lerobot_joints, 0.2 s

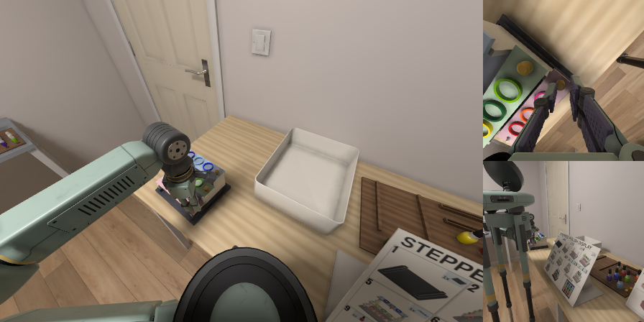R joints -104 98 74 139 73 95 47, 480 167 890, 0 0 -100, -99 -11 0, 21. Torso joints 618. Base. Camera 236 4 1348, 69 3 -73, 5 -100 0
{"j1.pos": -104.2, "j2.pos": 98.0, "j3.pos": 73.6, "j4.pos": 138.9, "j5.pos": 72.6, "j6.pos": 94.5, "j7.pos": 47.0, "grip.pos": 17, "t1.pos": 618.1, "forward.pos": 0.0, "left.pos": 0.0, "turn_left.pos": 0.0}

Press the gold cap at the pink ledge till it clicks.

{"j1.pos": -104.2, "j2.pos": 98.0, "j3.pos": 73.6, "j4.pos": 139.0, "j5.pos": 72.6, "j6.pos": 94.5, "j7.pos": 47.0, "grip.pos": 0, "t1.pos": 618.1, "forward.pos": -0.1, "left.pos": 0.0, "turn_left.pos": 0.0}
